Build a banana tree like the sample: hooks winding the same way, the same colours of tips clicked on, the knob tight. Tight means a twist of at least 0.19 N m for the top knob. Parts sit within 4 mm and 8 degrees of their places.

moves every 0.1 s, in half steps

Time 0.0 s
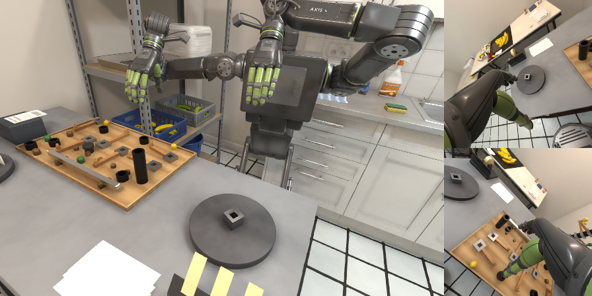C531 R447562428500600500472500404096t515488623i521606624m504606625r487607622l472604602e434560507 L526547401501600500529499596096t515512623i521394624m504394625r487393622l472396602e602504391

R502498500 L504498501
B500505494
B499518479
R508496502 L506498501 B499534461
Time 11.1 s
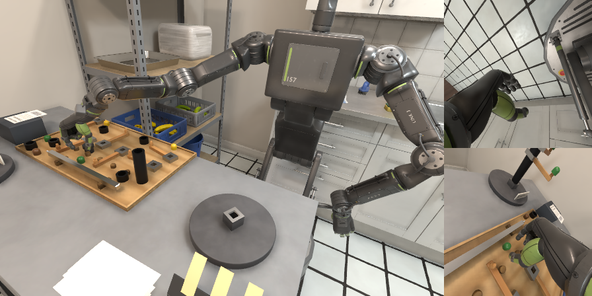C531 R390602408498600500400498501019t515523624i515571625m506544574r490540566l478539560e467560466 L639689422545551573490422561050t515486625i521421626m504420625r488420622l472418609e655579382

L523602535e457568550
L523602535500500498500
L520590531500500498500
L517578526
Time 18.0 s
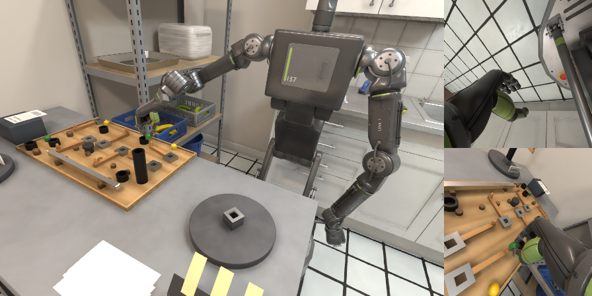C531 R439602436498600500400498502005t515533624i516560625m506545563r490542556l478542551e472571511 L645717431545550574488421560050t515486625i521421626m504420625r488420622l472418609e641600406

R515506495
R513504497
R509502498500500502500
hold
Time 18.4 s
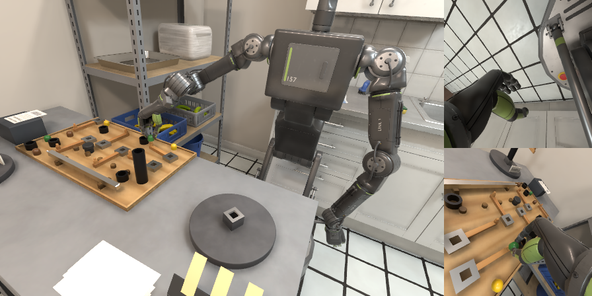C531 R441603436497600500400497502005t515533624i516560625m506545563r490542556l478542551e473572510 L645717431545550574488421560050t515486625i521421626m504420625r488420622l472418609e641600406

hold
hold
R502500502
R502502502
R501504504502500500500
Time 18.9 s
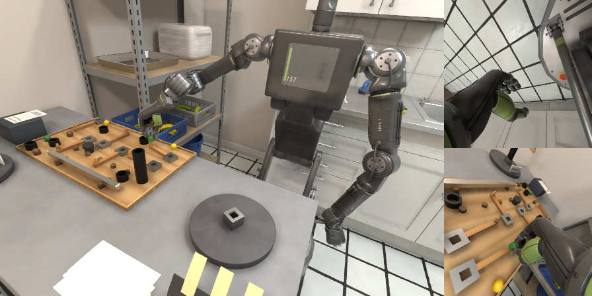C531 R441603436497600500400497502005t515533624i516560625m506545563r490542556l478542551e473573510 L645717431545550574488421560050t515486625i521421626m504420625r488420622l472418609e641600406

R501506504
R502510502
R504518501
R504526499
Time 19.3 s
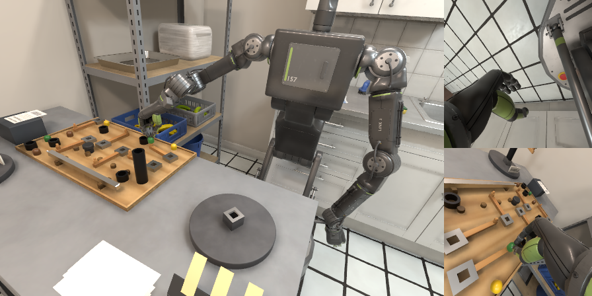C531 R440603436495600500400495502000t514539622i516556624m506545563r490542556l478542551e473573511 L645717431545550574488421560050t515486625i521421626m504420625r488420622l472418609e641600406

R504534499
R504536501
R504534499
hold
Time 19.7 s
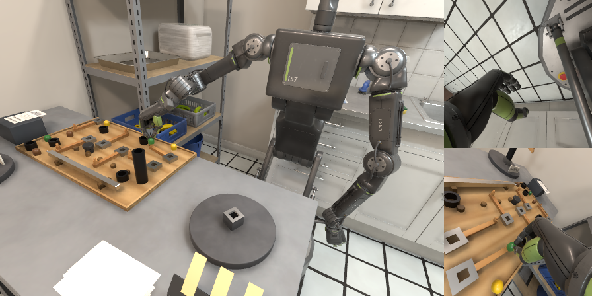C531 R441605436495600500400495503000t513540622i516555623m506545562r490542556l478542551e474573511 L646718432545550574488421560050t515486625i521421626m504420625r488420622l472418609e641600406

R502534498503498495500
hold
hold
R502524498t506524489i505474487m500500501l500500501
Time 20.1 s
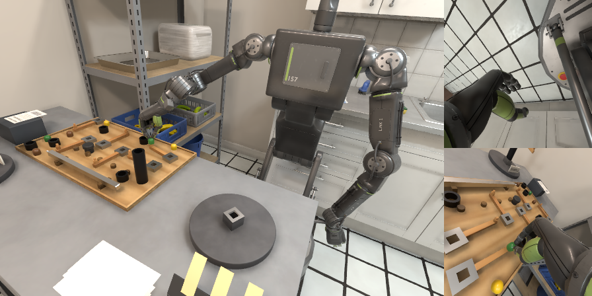C531 R441605436495600500400495502000t512540622i516556623m506545563r490542556l478542551e473573511 L646718432545550574488421560050t515486625i521421626m504420625r488420622l472418609e641600406

R502514498t504508497i502490496m500500502r500499504l501498502
R502506498t503489502i500509501m500499506r500498508l501499505
R504500499t502482503i498517502m500499510r500498508l500498504
R502498498t502479503i498519502l500499503
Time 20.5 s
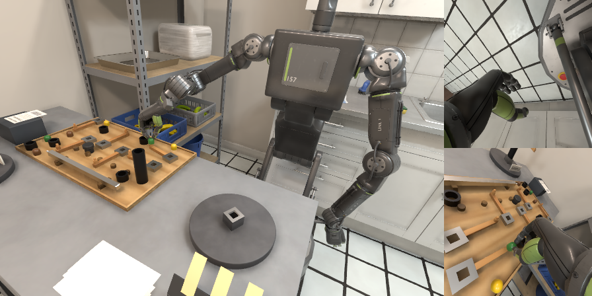C531 R441605436497600501400497502006t514532623i516562624m507544569r490540563l479540555e473573511 L645717431545550574488421560050t515486625i521421626m504420625r488420622l472418609e641600406

R502494498t501488501i498510501
R502484498t501497500i500502500m500500502r500500502l500500502
R504476501t500501500
R514472503500496500500i500499500l500500502
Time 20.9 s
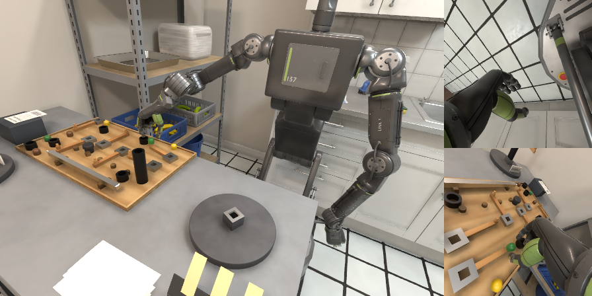C531 R441602436497600501400497502022t515521624i515573625m507544574r490540566l478540557e473572510 L645717431545550574488421560050t515486625i521421626m504420625r488420622l472418609e641600406

R527470506500492500500t500501500i500499500
R548478506500484498500
R566488507500478498500l501500501e501490527
R576500509501474496500
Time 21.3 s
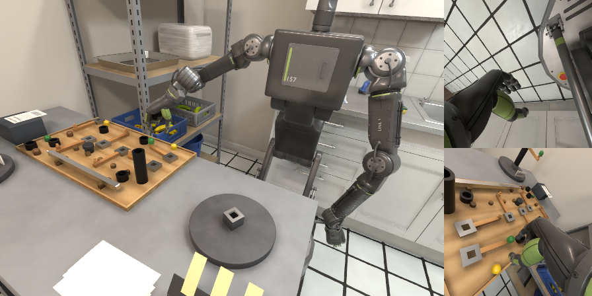C531 R448598437498600501400498493021t515522624i515572625m507544574r490540566l478540558e472571514 L645717431545549574488421560050t515486625i521421626m504420625r488420622l472418609e641600406

R574510509501474496500
R556510505500480498500
R536506501500488498500
R518502500
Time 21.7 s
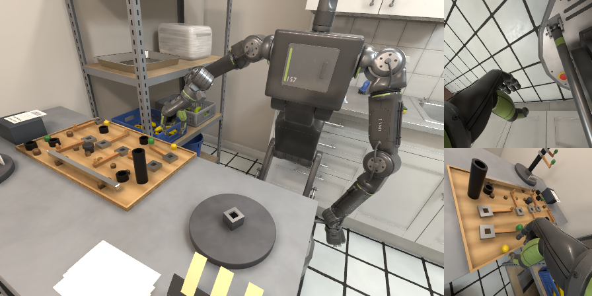C531 R462600439499600501403499477021t515522624i515572625m507544574r490540566l479540559e474570518 L645717431545550574488421560050t515486625i521421626m504420625r488420622l472418609e642600406

hold
R502500500
hold
hold
R500506500
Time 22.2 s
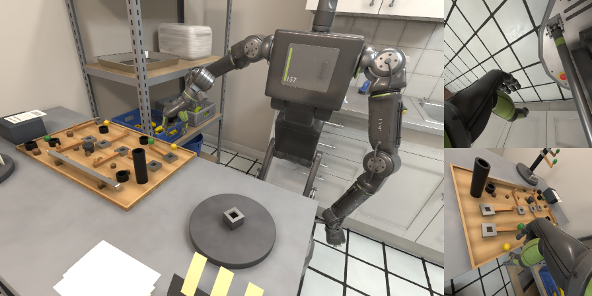C531 R463600439500600501403500476021t515522624i515572625m507544574r490540566l479540559e474571518 L645717431545550574488421560050t515486625i521421626m504420625r488420622l472418609e642600406

R500514500498500502500
R498528500
R498538500498500502500
R498540500
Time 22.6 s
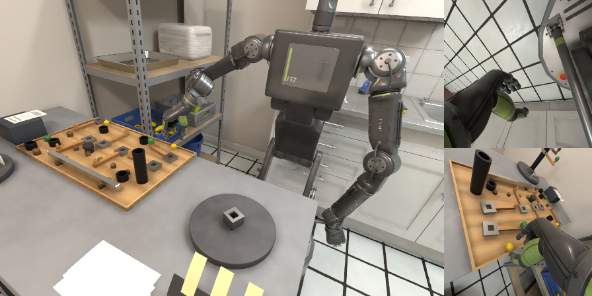C531 R462606439499600500403499476021t515522624i515572625m507544574r490540566l479540559e476572520 L645717431545550574488421560050t515486625i521421626m504420625r488420622l472418609e642600406

R500536500498500502500
R500526500
R500514500500500502500t500505500i500495500
R500506500
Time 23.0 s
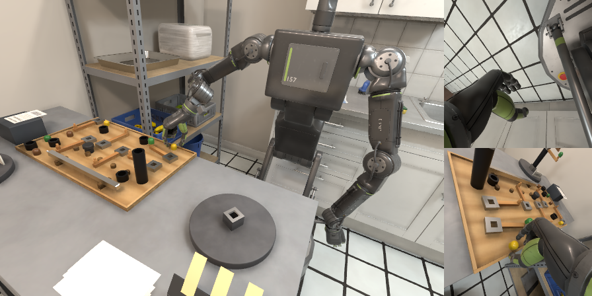C531 R462613439498600499403498476019t515523624i515571625m507544574r490540566l479540559e478574521 L645717431545550574488421560050t515486625i521421626m504420625r488420622l472418609e642600406

Ri500495500
Rt500505500i500495500
R500500500t500505500i500495500
Rt499506500i500495500
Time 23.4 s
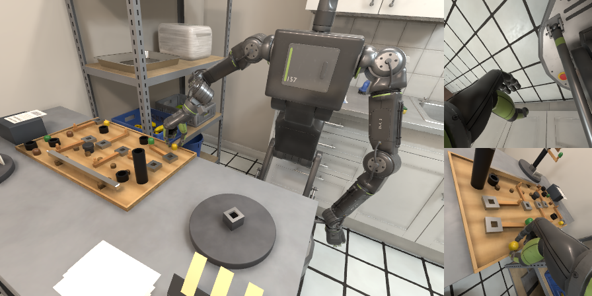C531 R462613439498600499403498476013t515526625i515564626m507544574r490540566l479540559e478574521 L645717431545550574488421560050t515486625i521421626m504420625r488420622l472418609e642600406

R500502500t500506500i501494500
Rt500506500i500499500
Rt500507499
Rt500508498i501491498
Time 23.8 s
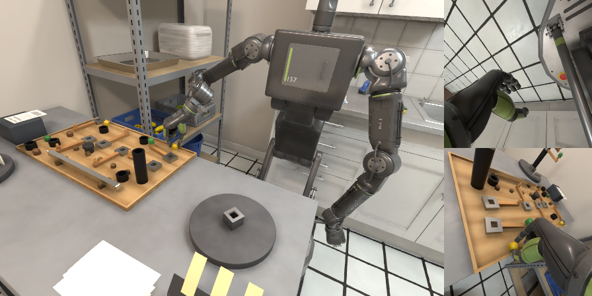C531 R462612439498600499403498476008t515530625i515563626m507544574r490540566l479540559e478574521 L645717431545550574488421560050t515486625i521421626m504420625r488420622l472418609e642600406

Rt502521492i504476491m500500498r500500497l500500498
Rt504533485i507465482m500500497
R502498500t505537482i508463479m500500497r500500497l500500497
R502490500i508464480m500500497r500500497
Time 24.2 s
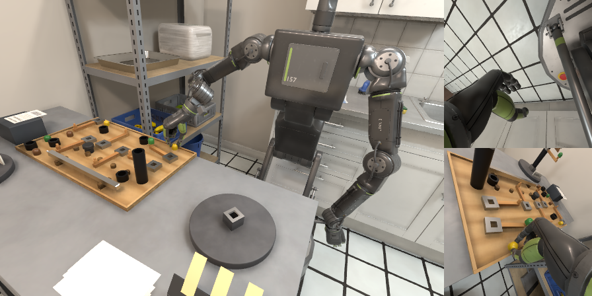C531 R462612439498600499403498476004t515532624i516560625m507544571r490540563l479540556e478574521 L645717431545550574488421560050t515486625i521421626m504420625r488420622l472418609e642600406

R502472500m500500497r500500497l501501498e489488496
R498456498500498500500t503529488i506470486m500500497r500500497l501501498e483482492
R488446489500494500500t502521492i504477491m500500497r500500497l500501498e478478489
R471444480500488500500t501517494i503482493m500500497l500500498
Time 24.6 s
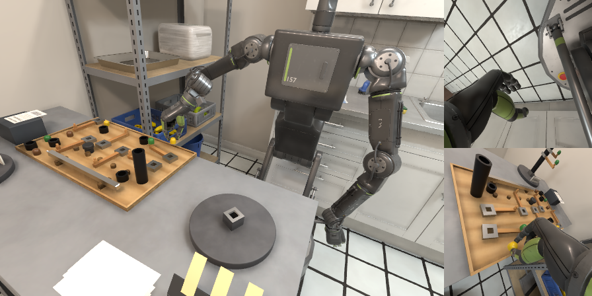C531 R460603437498600499404498473005t514532624i519560626m507544567r490540560l479541554e475571520 L645717431545550574488421560050t515486625i521421626m504420625r488420622l472418609e642600405

R452450468500482500500m500500497r500501497l500500498
R436460456500476500500t503517495m500500497l500501498
R425470450500470500500t505519494i503481493m500500497
R417476446500468500500t505522493i504480492m500501498r499501499l500501499
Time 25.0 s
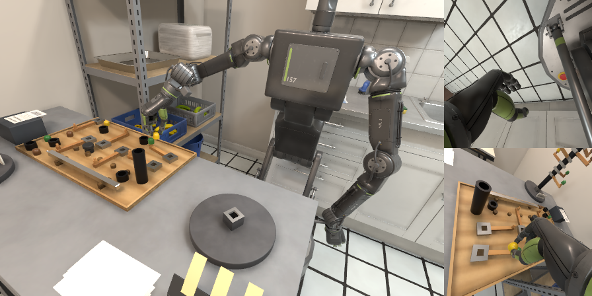C531 R445596428499600499411498455006t514531624i516559626m507544564r490541557l478542552e470565515 L645717431545550574488421560050t515486625i521421626m504420625r488420622l472418609e642600405

R415482446500468502500t505526491i505477490
R416488444500466502500t504529488i504473487r500501499
R416500444500466502500t504532486i506470485r500502499
R416508444500466502500t504535484i507467483
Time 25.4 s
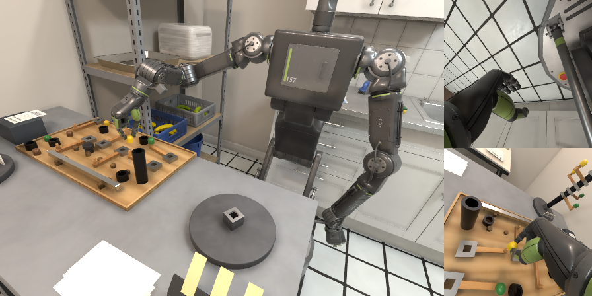C531 R428594417499600499423498436005t515532624i516559625m507545563r490542556l478542551e466564505 L645717431545550574488421560050t515486625i521421626m504420625r488420622l472418609e642600405

R418516444500468502500t504537482i507465480
R420520445498468502500t505536482
R427520450498470502500
R437516458500474502500
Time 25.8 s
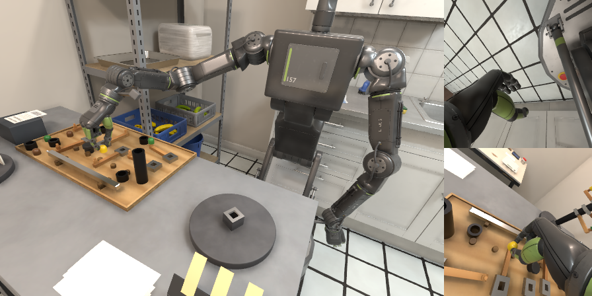C531 R409598404499600498442498419005t516533624i516559625m507545563r490543556l478542551e465564489 L645717431545549574488421560050t515486625i521421626m504420625r488420622l472418609e642600405

R457512471500482502500
R475508481500488502500
R489504492
Rt504533485i507467482
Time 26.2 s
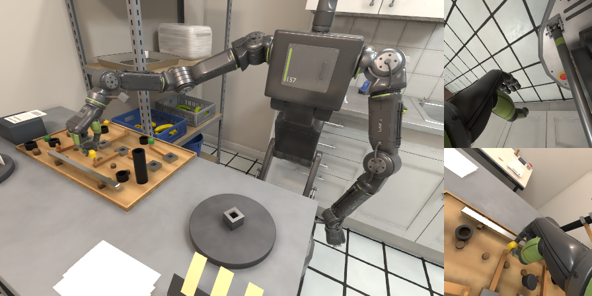C531 R403600400499600498448498414005t516533624i516559625m507545563r490543556l478542551e464562479 L645717431545549574488421560050t515486625i521421626m504420625r488420622l472418609e642600405

Rt503525490i505474488m500500499r500501499l500500499
Rt502517494i503482493
hold
R503500505
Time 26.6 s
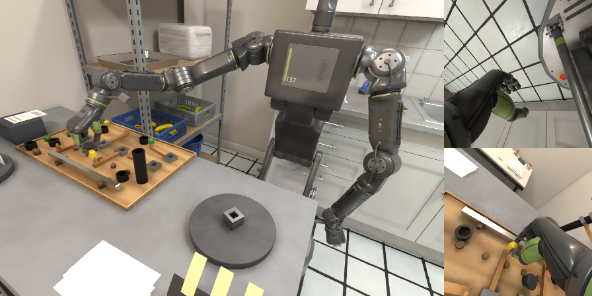C531 R403600400499600498448497414006t516531624i516559625m507545562r490544555l478542550e464562479 L645717431545549574488421560050t515486625i521421626m504420625r488420622l472418609e642600405

R504502509500500502500
R504504511
R505504513
R504502509
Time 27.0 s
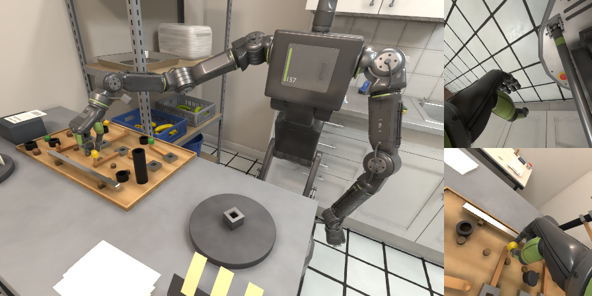C531 R404601402498600498448497414006t516531624i516559625m507545562r490544555l478542550e465563482 L645717431545549574488421560050t515486625i521421626m504420625r488420622l472418609e642600405

R503502505
R504500503
hold
hold
hold
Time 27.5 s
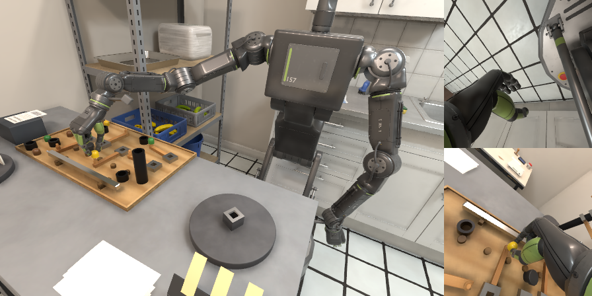C531 R404602403498600498448497414006t516531624i516559625m507545562r490544555l478542550e465563482 L645717431545549574488421560050t515486625i521421626m504420625r488420622l472418609e642600405

R500500502t501518494m500500501r500500501
R500504500498500500500
R500508498
R502510500
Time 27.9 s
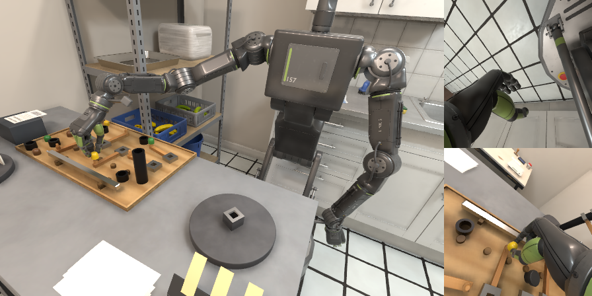C531 R403603403498600497448496415006t516531624i516559625m507545563r490544556l478542550e465563482 L645717431545549574488421560050t515486625i521421626m504420625r488420622l472418609e642600405

R502512500
R504518503t501521493i504478491
R504522503t502525491i505475489
R506526501t503529489i506472487
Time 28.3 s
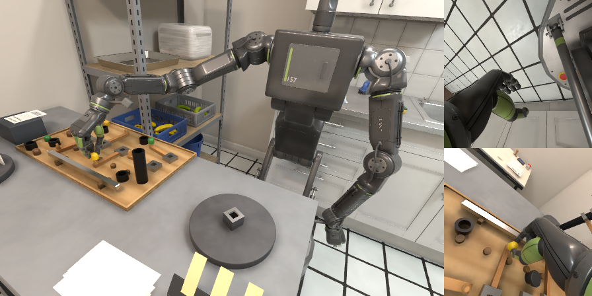C531 R403604403497600496448495415006t515531624i516559625m507545563r490544556l478542550e465564482 L645717431545550574488421560050t515486625i521421626m504420625r488420622l472418609e642600405

R506526501t503532487i506469484
Rt504535484i507466481
Rt505536483i508464480
hold
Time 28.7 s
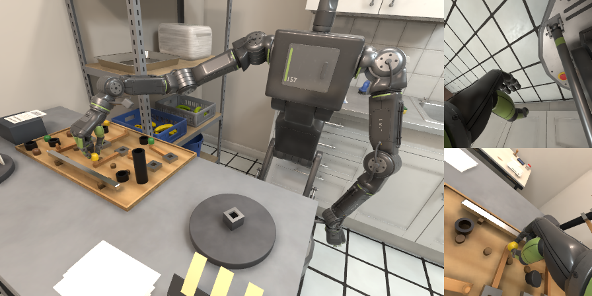C531 R403605403497600495448495415005t514532624i516559625m507545563r490544556l478542550e465564482 L645718431545550574488421560050t515486625i521421626m504420625r488420622l472418609e642600405

hold
R504528503505500497500
R504530503507498497500
R506530501507498497500
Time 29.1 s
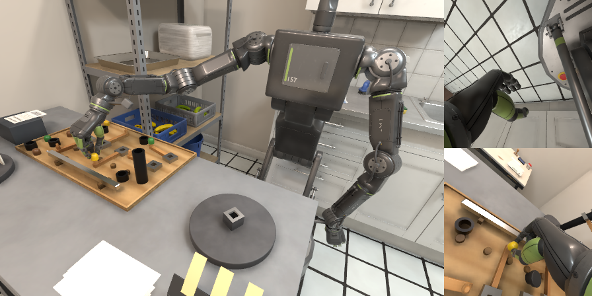C531 R403605403498600497449496414005t514532624i516559625m507545563r490544556l478542550e465564481 L645718431545550574488421560050t515486625i521421626m504420625r488420622l472418609e642600405

hold
hold
hold
R505534505
R505538505505500497500
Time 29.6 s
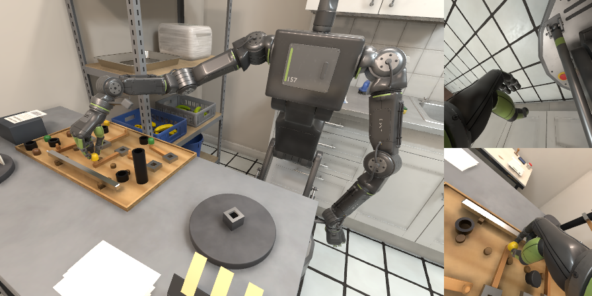C531 R403605402498600497448496414005t514532624i516559625m507545563r490544556l478542550e465564481 L645718431545550574488421560050t515486625i521421626m504420625r488420622l472418609e642600405

hold
hold
R503520505t502519493i503481492
R503512505t500499500i500499500
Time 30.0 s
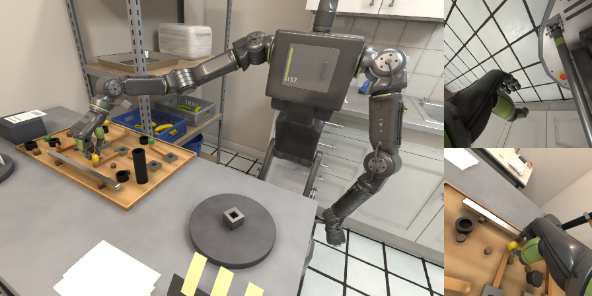C531 R403606403498600498448497414006t514532624i515560625m507545563r490544556l478542550e465564480 L645718431545550574488421560050t515486625i521421626m504420625r488420622l472418609e642600405

R504504503t500498500i500502500
R504498503t500496500i500503500
R503496505t501491500i500510500m500500502r500499502l500499501
R504492503t501497500i500503499m500501503r500500503
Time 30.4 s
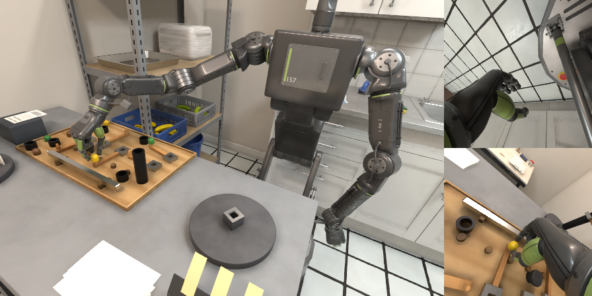C531 R403606403499600499448499414013t514527624i515565626m507545563r490543556l478542551e465564481 L645717431545549574488421560050t515486625i521421626m504420625r488420622l472418609e642600405

R504484503t501495500i500507499m500499506r500498505l501498505
R502476502i500503500m499498508r500499504l501499504
R501468506500506500500m499498507r500497504l501499506
R497464514500512500500r500498503
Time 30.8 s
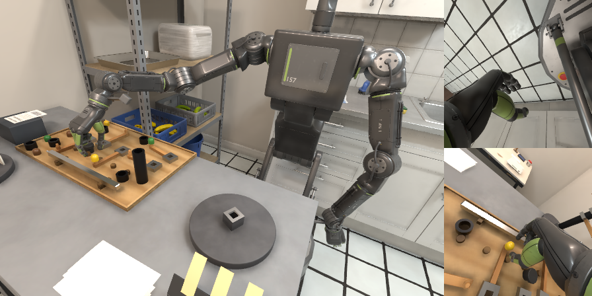C531 R403602404499600499447499415019t515523624i515571625m506543572r490541562l479540556e464563482 L645717431545549574488421560050t515486625i521421626m504420625r488420622l472418609e642600405

R494466529500520500500m500500502r500498503l500499504
R488472547500530500500r500500502l500500502
R486484560498540500500r500500502l500500501
R482496568498546500500
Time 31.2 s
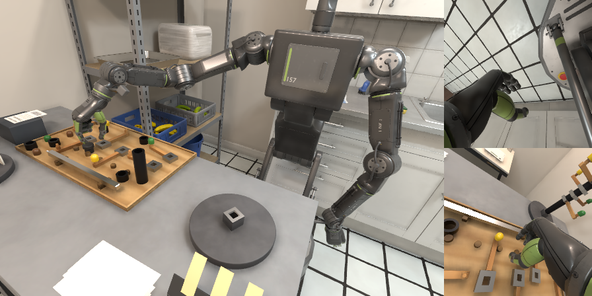C531 R400597415499600499427498432020t515522624i515571625m506543574r490540565l478539559e464562490 L645717431545550574488421560050t515486625i521421626m504420625r488420622l472418609e642600405

R482500570500548500500
R482500570500548500500
R483500572500548500500
R483500572500548500500
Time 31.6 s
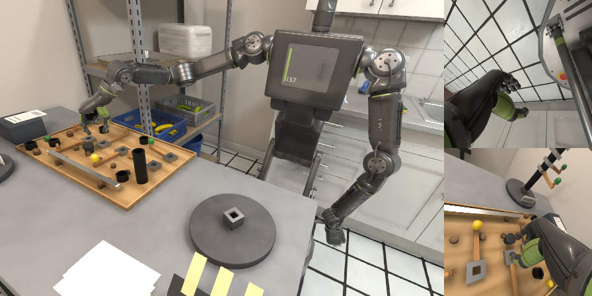C531 R395598430499600499407499463020t515522624i515571625m506543574r490540566l478539559e464561500 L645717431545549574488421560050t515486625i521421626m504420625r488420622l472418609e642600405

R481500572500548500500
R481502572500548498500
R483502572500550498500e500488520
R483500572502550500500
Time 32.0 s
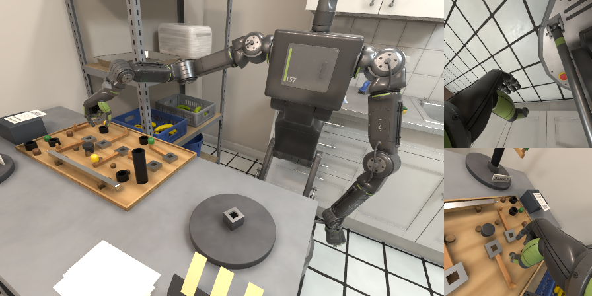C531 R391599444500600499400500494020t515522624i515571625m506543574r490540566l478539559e464560506 L645717431545550574488421560050t515486625i521421626m504420625r488420622l472418609e642600406

R481500572502548500500
R483502572500548500500
R483500572500548500500
R483500572500548500500
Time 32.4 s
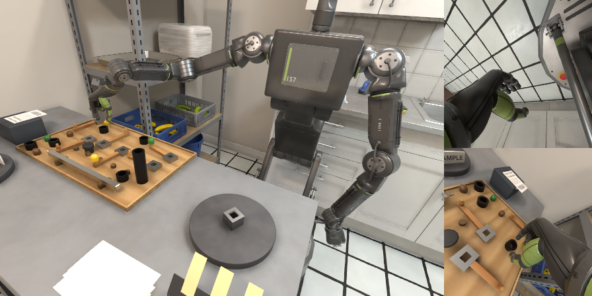C531 R386599461499600499406500535020t515522624i515571625m506543574r490540566l478539559e464559508 L645717431545549574488421560050t515486625i521421626m504420625r488420622l472418609e641600406

R481500572500548500500
R484500570502548498500
R485500562502544498500
R487500552502536500500
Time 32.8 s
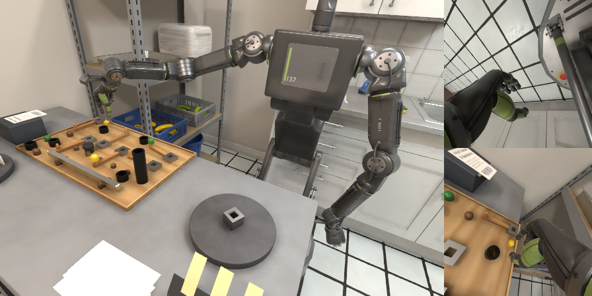C531 R382600476500600500423500564020t515522624i515571625m506543574r490540566l478539559e464558506 L645717431545550574488421560050t515486625i521421626m504420625r488420622l472418609e642600406

R492500539500526500500
R497498524500516500500
R500496512500508502500
hold
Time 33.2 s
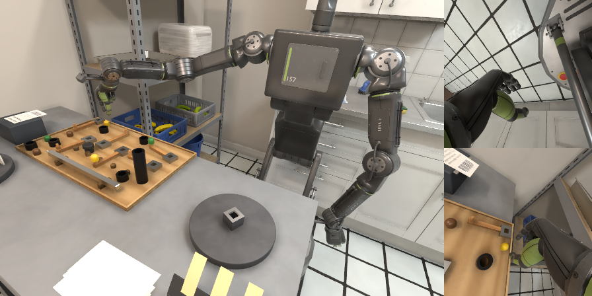C531 R381600480500600499431500572020t515522624i515571625m506543574r490540566l478539559e463558505 L645717431545550574488421560050t515486625i521421626m504420625r488420622l472418609e642600406

R502498500502500500500
hold
hold
R500504498
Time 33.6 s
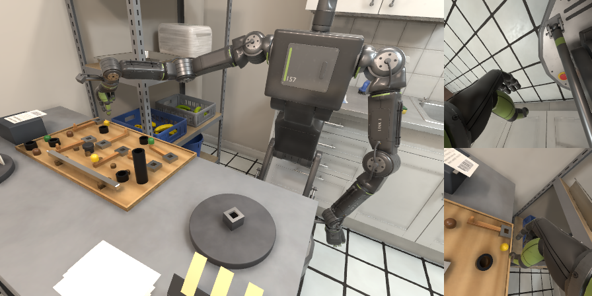C531 R381600480500600500431500572020t515522624i515571625m506543574r490540566l478539559e463558504 L645717431545550574488421560050t515486625i521421626m504420625r488420622l472418609e642600406

R498512498
R496524497502500502500
R495534497
R496538499
